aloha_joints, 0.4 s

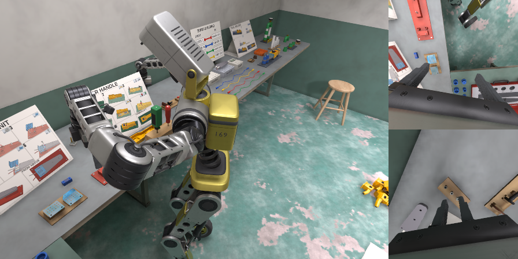R joints 79 74 -93 61 -86 76 58, 419 -585 69, 0 0 -100, -95 -32 0, 26. L joints 145 60 -124 117 -60 93 -90, 352 262 314, 0 -1 -100, -65 76 -1, 110. Torso joints 433. Base. Camera -3 846 883, 4 -80 -59, -99 -9 6
[2.537, 1.046, -2.158, 2.035, -1.052, 1.626, -1.572, 1.00, 1.371, 1.284, -1.622, 1.064, -1.502, 1.333, 1.020, 0.24, 0.433, 0.000, 0.000, 0.000]

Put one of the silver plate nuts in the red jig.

[2.560, 1.244, -2.142, 2.013, -1.149, 1.796, -1.542, 1.00, 1.362, 1.284, -1.623, 1.062, -1.499, 1.318, 1.020, 0.24, 0.433, 0.000, 0.000, 0.000]
